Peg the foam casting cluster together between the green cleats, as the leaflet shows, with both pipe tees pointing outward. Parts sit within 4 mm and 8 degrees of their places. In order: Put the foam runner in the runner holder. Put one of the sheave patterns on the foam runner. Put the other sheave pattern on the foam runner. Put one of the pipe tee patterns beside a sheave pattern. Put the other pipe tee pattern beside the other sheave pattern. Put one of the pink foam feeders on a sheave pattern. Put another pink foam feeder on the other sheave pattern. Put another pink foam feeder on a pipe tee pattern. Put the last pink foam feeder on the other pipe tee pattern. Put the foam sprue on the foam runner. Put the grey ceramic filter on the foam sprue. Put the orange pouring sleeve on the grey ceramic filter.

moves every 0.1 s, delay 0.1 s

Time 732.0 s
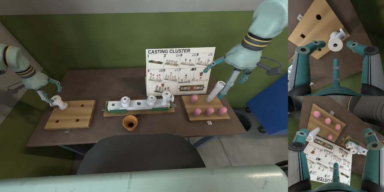C554 R580581329500600500400500496142t500418647i571541647m429541647e616495273 L374620343500600500401500513063t500540647i534480647m466480647e362557273 E497553

L501502498
L501507497
L501514496
L501519496t500495500i496502500m504502500
L501519497t500487500i490506500m510506500
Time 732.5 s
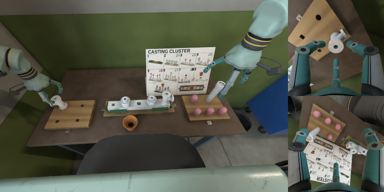C554 R580581329500600500400500496142t500418647i571541647m429541647e616495273 L374624343500600500401500513062t500539647i534481647m466481647e362558273 E497553

L501516498t500496499i495503499m505503499
Lt500497500i498501500m502501500
L500504499t500498500i499501500m501501500
Lt500493499i494503499m506503499
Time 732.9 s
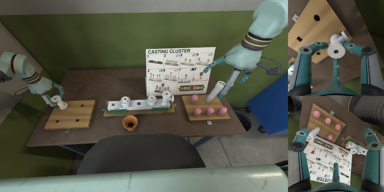C554 R580581329500600500400500496142t500418647i571541647m429541647e616495273 L374628342500600500401500513049t500532647i528484647m472484647e362560273 E497553

Lt500497500i497501500m503502500
L501499499t500498499i497501499m503502499
Lt500496499i494503498m506503498
hold
Lt500495498m506503498
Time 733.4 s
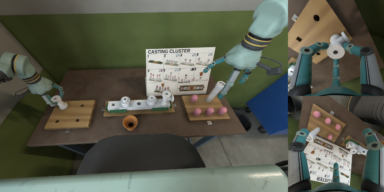C554 R580581329500600500400500496142t500418647i571541647m429541647e616495273 L374628342500600500401500513043t500529646i526485646m474485646e362560273 E497553

L501497499
L501492499
L501486499t500496499i495504498m505504498
L504478499
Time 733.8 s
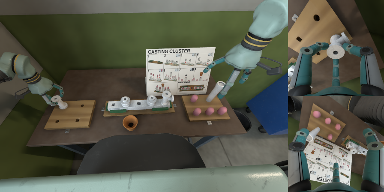C554 R580581329500600500400500496142t500418647i571541647m429541647e616495273 L374628342500600500401500513042t500528646i526485646m475485646e362560273 E497553

L510472498
L526471498
L543473498
L559478498
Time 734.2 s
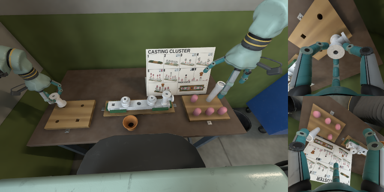C554 R580581329500600500400500496142t500418647i571541647m429541647e616495273 L378620342500600500401500513042t500529646i526486646m474486646e362557273 E497553

L567483499500499500500i494502499
L572487498
L574489498
L574489498500499500500
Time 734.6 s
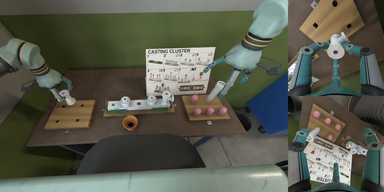C554 R580581329500600500400500496142t500418647i571541647m429541647e615495273 L398615342500600500401500512042t500528646i526486646m474486646e366556281 E497553

L574490498
L574491498
L574491497
L575493497500499499500
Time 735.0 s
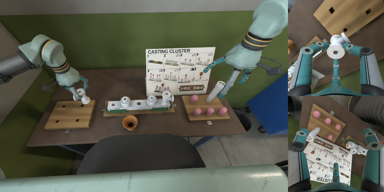C554 R580581329500600500400500496142t500418647i571541647m429541647e615495273 L421612341499600500401499512042t500528646i525485646m474486646e374557292 E497553

L574494497
L569499498
L561504498500499500500
L544508498
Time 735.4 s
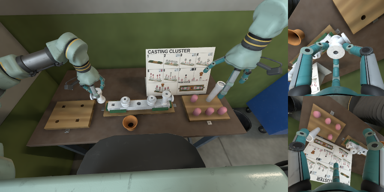C554 R580581329500600500400500496142t500418647i571541647m429541647e615495273 L444611341500600500401500511042t500528646i525485646m475486646e386559304 E497553

L527509498
L512508498
L505506498500500499500
hold
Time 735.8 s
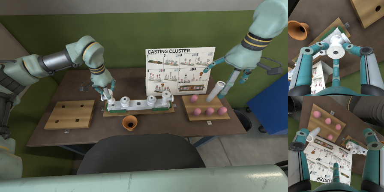C554 R580582329500600500400500496142t500418647i571541647m429541647e615495273 L453614340499600500401499510041t500528646i525485646m475486646e391561308 E497553

L500502499i496504498m505502499
L500500499
hold
hold
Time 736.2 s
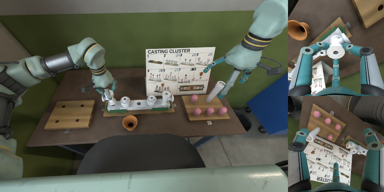C554 R580581329500600500400500496142t500418647i571541647m429541647e615495273 L453615340500600500401500510041t500528646i525486646m475485646e391562308 E497553

hold
hold
L499499498
L498499498
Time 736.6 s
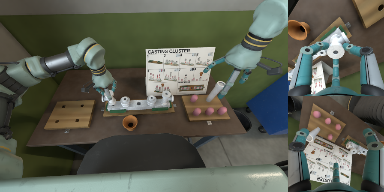C554 R580581329500600500400500496142t500418647i571541647m429541647e615495273 L453615340500600500401500510042t500528646i526486646m475485646e391562308 E497553

hold
hold
L499499499i494502498m504504498
hold
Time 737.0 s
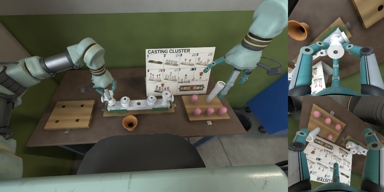C554 R580581329500600500400500496142t500418647i571541647m429541647e615495273 L453615340500600500401500510041t500528646i526487646m475485646e391562307 E497553

hold
L499500499
L499503500500499500500
L499505500
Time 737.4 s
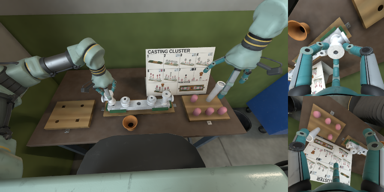C554 R580581329500600500400500496142t500418647i571541647m429541647e615495273 L453615340500600500401500510041t500528646i525486646m474486646e391562307 E497553

L499506500500498500500
L499506500500498500500
L499507500
L500507500
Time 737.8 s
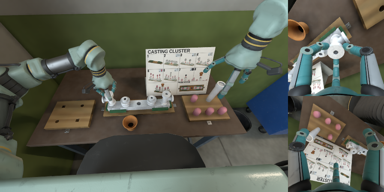C554 R580581329500600500400500496142t500418647i571541647m429541647e615495273 L453618341500600500400500508041t500528646i525486646m474486646e391564307 E497553

L500507499
L500507499
L499507499
L499507499
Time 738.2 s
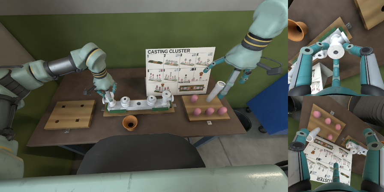C554 R580581329500600500400500496142t500418647i571541647m429541647e615495273 L453620341500600500400500508041t500528646i525486646m474486646e391565307 E497553

L499506499
L500506499
L500504498
hold
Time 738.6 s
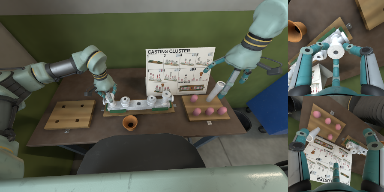C554 R580581329500600500400500496142t500418647i571541647m429541647e615495273 L453623341500600500400500508041t500528646i525486646m474486646e391567307 E497553

hold
L499500499
L499500499
hold
Lt500497499i496502499m504502499
Lt500499500i499501500m502501500
Lt500501500i501500500m499500500
Lt500502500i502499500m498499500
Lt500503500i503498500m497498500
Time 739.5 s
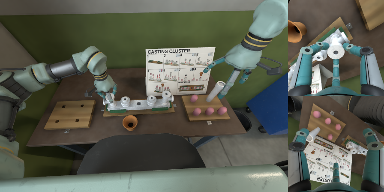C554 R580581329500600500400500496142t500418647i571541647m429541647e615495273 L453623341500600500400500508043t500529646i526486646m473485646e391567307 E497553

Lt500504500i504498500m496498500
Lt500509500i507496500m494496500
Li506496500
Lm496497500
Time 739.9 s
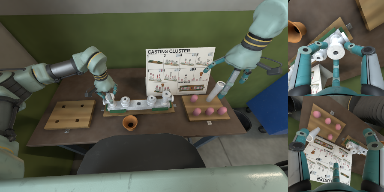C554 R580581329500600500400500496142t500418647i571541647m429541647e615495273 L453623341500600500400500508056t500536646i531483646m468483646e391567307 E497553

hold
hold
hold
R504498494t500507500i494496500m506496500 L500493499
R510498489t500512500i490494500m510494500 L499487498
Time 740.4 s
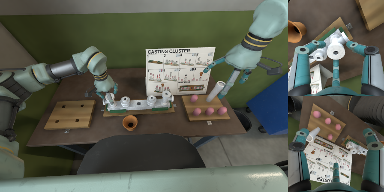C554 R580581328500600500400500496142t500420647i569540647m431540647e615495273 L453623341500600500400500508063t500540646i534481646m466480646e391567307 E497553

R522496478t500511500i490494500m510494500 L493478496
R533495468t500509499i491495499m509495499 L484471492
R543493459t500506500i491495500m509495500 L470466487
R549493452t500505500i490495500m510495500 L458464482
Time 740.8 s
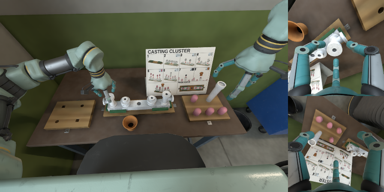C554 R589580320499600500400499496115t500433647i556532647m444532647e622497262 L449615339500600500400500508063t500540646i534481646m466480646e387562304 E497553

R552493449t500506500i490494500m510494500 L449464479
R553493448t500507500i490494500m510494500 L444466477
R553494448t500508500i490494500m510494500 L441469476
R553494448t500508500i490494500m510494500 L440470476
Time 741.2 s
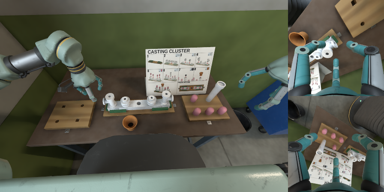C553 R605578305499600501400499496092t500441647i545526647m455526647e630503240 L432605334500600500400500508063t500540646i534481646m466480646e375555294 E497553

R552495449t500508500i490494500m510494500 L440471476
R549497451t500508500i490494500m510494500 L441471476
R538507460499498499500t500508500i491495500m509495500 L444473477
R524518470499496499500t500511500i495497500m505497500 L450476479
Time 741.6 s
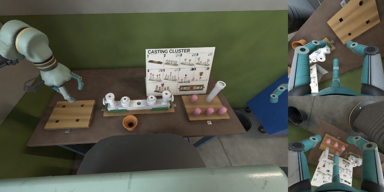C553 R620578291499600501400499496067t500451647i533519647m467519647e629504222 L414596327500600500400500508063t500540646i534481646m466480646e364549278 E497553

R506535484499492499500t500512500i496498500m504498500 L461481484
R491548496499489499500t500512500 L473486489
R479558506500487499500t500502499i494497498m506497498 L484492494
R471560513500486500500t500503500i499500500m501500500
